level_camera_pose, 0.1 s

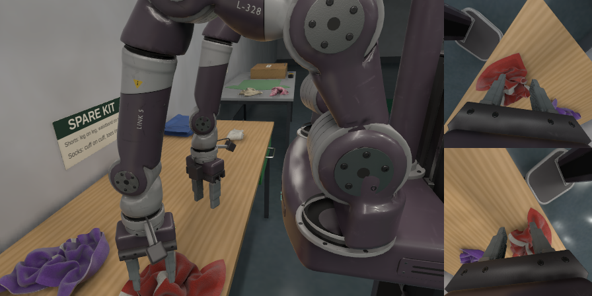R -61 417 657, -2 100 -1, 77 1 -64, 49. L -146 415 396, -2 100 2, -97 -1 -26, 52. Base. Camera 1401, -2 38 93, 100 5 0
R485604414498600499577501436049 L463604349498600502403499474052 B500500500

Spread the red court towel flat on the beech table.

R486609411498600499584501446049 L464609348498600501401498489047
